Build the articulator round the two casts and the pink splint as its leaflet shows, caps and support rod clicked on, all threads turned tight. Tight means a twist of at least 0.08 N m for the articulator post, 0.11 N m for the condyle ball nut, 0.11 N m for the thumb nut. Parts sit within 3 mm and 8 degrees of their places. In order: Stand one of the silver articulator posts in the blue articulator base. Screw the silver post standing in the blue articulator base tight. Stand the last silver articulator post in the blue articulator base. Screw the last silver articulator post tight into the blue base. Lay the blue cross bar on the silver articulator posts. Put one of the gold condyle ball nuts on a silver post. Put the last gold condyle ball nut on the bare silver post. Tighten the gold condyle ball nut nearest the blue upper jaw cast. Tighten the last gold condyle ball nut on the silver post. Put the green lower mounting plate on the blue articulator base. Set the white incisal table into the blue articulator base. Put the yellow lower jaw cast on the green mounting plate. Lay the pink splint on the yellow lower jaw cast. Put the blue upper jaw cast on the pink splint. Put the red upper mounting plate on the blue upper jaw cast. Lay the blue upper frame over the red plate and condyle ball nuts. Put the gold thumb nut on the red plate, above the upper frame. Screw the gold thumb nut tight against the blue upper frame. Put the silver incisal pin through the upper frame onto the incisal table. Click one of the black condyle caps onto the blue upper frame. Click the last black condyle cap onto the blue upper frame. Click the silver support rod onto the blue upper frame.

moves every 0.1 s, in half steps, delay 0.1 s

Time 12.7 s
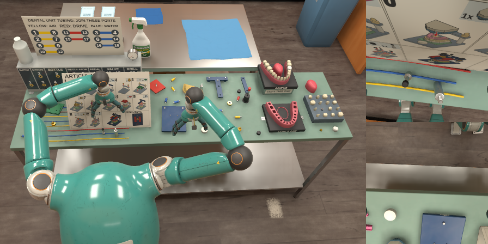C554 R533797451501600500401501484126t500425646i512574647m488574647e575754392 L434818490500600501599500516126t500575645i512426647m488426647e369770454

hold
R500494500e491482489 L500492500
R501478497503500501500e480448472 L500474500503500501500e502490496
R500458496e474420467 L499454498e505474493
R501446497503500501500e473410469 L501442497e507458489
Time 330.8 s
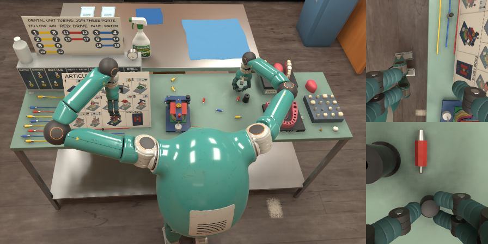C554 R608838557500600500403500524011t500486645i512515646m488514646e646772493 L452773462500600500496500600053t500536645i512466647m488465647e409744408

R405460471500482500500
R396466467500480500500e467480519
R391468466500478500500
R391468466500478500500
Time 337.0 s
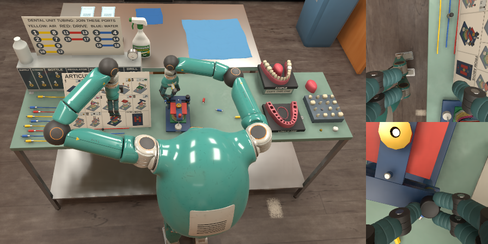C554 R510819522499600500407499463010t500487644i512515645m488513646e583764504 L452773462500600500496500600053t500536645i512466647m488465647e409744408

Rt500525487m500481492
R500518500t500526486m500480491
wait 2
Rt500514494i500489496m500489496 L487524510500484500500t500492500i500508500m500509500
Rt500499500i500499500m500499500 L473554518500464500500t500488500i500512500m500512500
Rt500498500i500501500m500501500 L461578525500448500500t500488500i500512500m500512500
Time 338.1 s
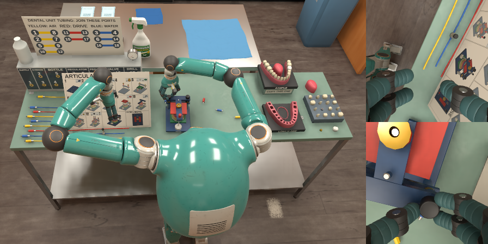C554 R510819521499600500407499463014t500485643i512516644m488515645e583765504 L441796469501600499446501584026t500522645i512478646m488478646e409746402

R502512499t500488503i500511503m500512502 L452600532501434502500t500491497i500507498m500507498
R500496500499500498500t500487504i500512503m500512503 L452598530501436502500t500499500i500501500m500501500
R506474499t500487504i500513504m500504501 L454592529503440501500t500495499i500504499m500504499
R533450490502494499500t500491502m500499500 L463574524503450501500t500503502i500499501m500499501
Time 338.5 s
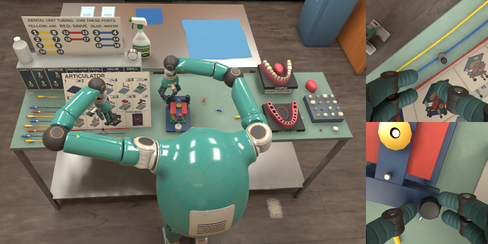C554 R510819521500600499407500463034t500475645i512525646m488526647e583764504 L430818476500600499413501550017t500517644i512482645m488483646e407750406

R564438479502486499500t500501500i500498500m500497500 L475554517500464500500t500497500i500502500m500502500
R590446472499482498500t500505499i500494499 L489528509500482500500t500503501i500499501m500498501
R603454471497480499500i500493499m500498500 L497512502m500499501
R608460468497480499500 Lt500503501
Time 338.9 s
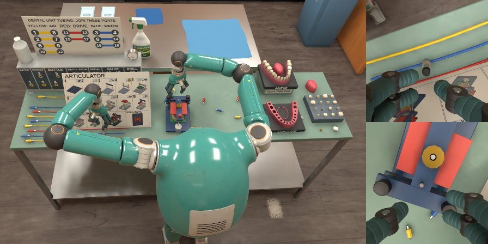C554 R525807516500600501411501454035t500473646i512526647m488524647e601757505 L426828479501600500404501529017t500517645i512483646m488483646e407753408

R608462468497480499500
R607460469497480499500t500501500
R607460469497480499500
R608460468499478498500
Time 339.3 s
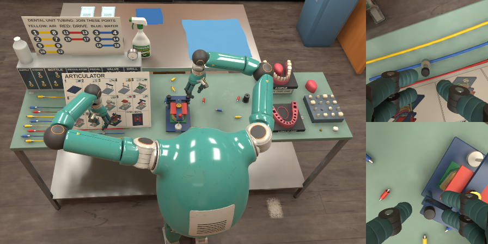C554 R548798509500600501419500441031t500475646i512523647m488523647e623753502 L426828479500600500404500529020t500519646i512482646m488482647e407752408

R607460469499478498500
R607458469497480499500
R608458468497480499500
R608460468497478499500
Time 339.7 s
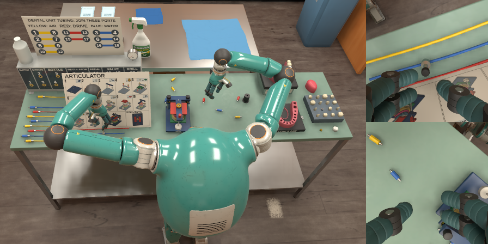C554 R574788501500600501431500428030t500476646i512523647m488523647e644750491 L426828479501600500404501529020t500519646i512482646m488482647e407752408

R608460468497478499500
R608460468499480498500
R607458469500480500500
R605460470500480500500
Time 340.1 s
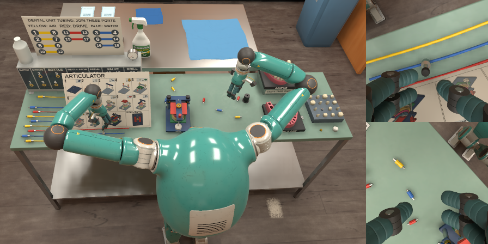C554 R594780495500600501441501419030t500476646i512523647m488523647e663747473 L426828479501600500404501529020t500519646i512482646m488482647e407752408

R598462470499480498500
R578470476499484498500
R556478484497490499500
R528490493
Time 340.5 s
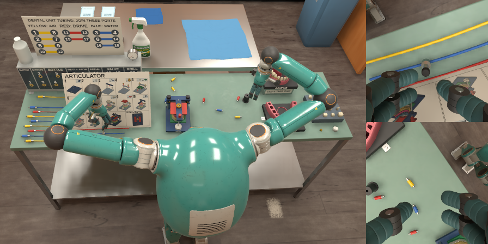C554 R614773488500600500453500412030t500476646i512523647m488523647e673745454 L426828479500600500404500529020t500519646i512482646m488482647e407753408

R509498500499498498500
hold
R500500500
L500502500
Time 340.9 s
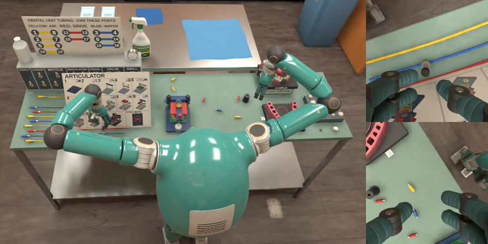C554 R615772488500600500453500412030t500476646i512523647m488523647e673745454 L426828479500600500404500529020t500519646i512482646m488482647e407753408

L500518500
L500538500
L500544500
L500542500501498502500
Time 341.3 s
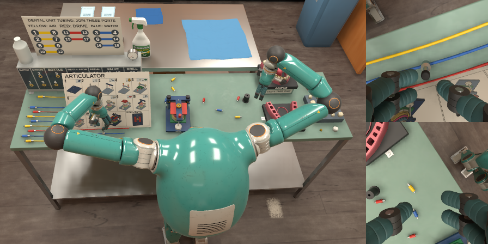C554 R615772488500600500453500412030t500476646i512523647m488523647e673745454 L426833479500600500404500529020t500519646i512482646m488482647e406754409

L500540500
L500540500500500500500
L500538500
L500534500
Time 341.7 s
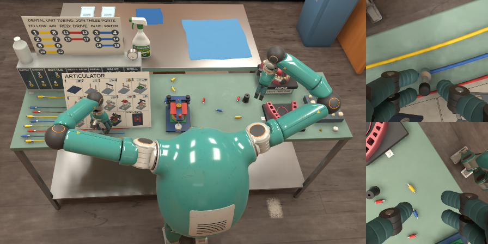C554 R615772488500600500453500412030t500476646i512523647m488523647e673745454 L426842479500600500404500529020t500519646i512482646m488482647e406758412

L500520500
L500506500
hold
hold
L499500498t500495500i500504500m500505500
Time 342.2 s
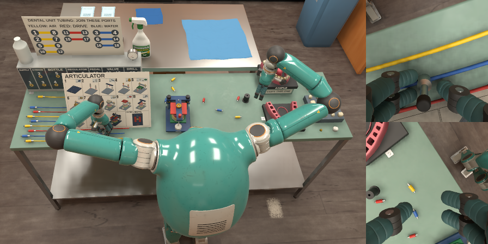C554 R615772488500600500453500412030t500476646i512523647m488523647e673745454 L426845479500600500404500529020t500519646i512482646m488482647e405759412

L499502498
Lt500495500i500504500m500506500
Lt500495500i500504500m500505500
Lt500499500i500501500m500501500
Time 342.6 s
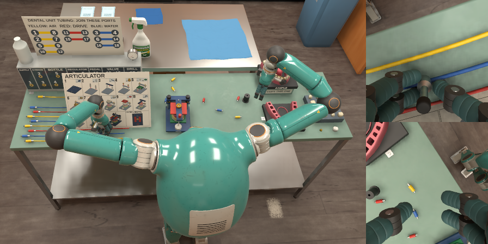C554 R615772488500600500453500412030t500476646i512523647m488523647e673745454 L426846479500600500404500529009t500513646i512487646m488488647e405759412

Lt500495498i500504499m500504498
Lt500489495i500508497m500508496
L500498500t500485492i500511495m500512494
L500486500t500486493i500511495
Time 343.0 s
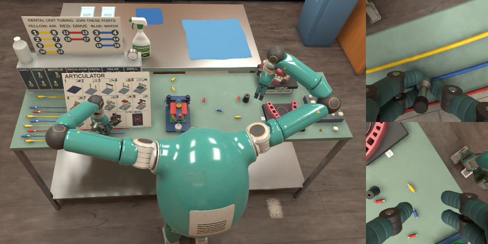C554 R615772488500600500453500412030t500476646i512523647m488523647e673745454 L426846479500600500404500529004t500510644i512488646m488490646e405759412

L504470500500504500500t500487494i500511495m500511496
L524454502500520500500m500510497
L547446505500540500500
L566448506500556500500e503488514
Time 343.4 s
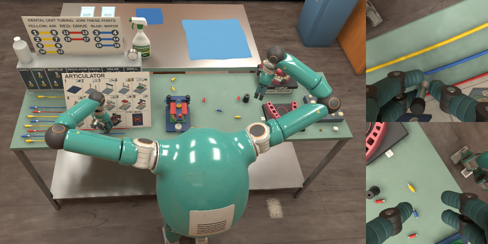C554 R615772488500600500453500412030t500476646i512523647m488523647e673745454 L431837479500600500410500543003t500510644i512489646m488491646e406756411

L573452507500564500500
L576454505500566500500
L578456504497568499500
L577454506497568499500
